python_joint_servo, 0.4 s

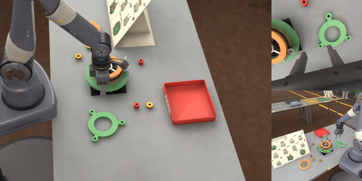R joints 21 20 119 -1 41 -3, 337 -111 955, 1 -1 -100, -30 -95 1, 52. Torso joints 541. Base. Camera -95 -1137 2277, 31 56 -77, 90 -44 5
arm.servo_j([0.374, 0.344, 2.069, -0.013, 0.717, -0.058])
arm.gripper.move(0.052)
torso.move(0.541)
base.move(0.000, 0.000, 0.000)

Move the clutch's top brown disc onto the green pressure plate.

arm.servo_j([0.167, 0.277, 1.969, -0.010, 0.890, 0.145])
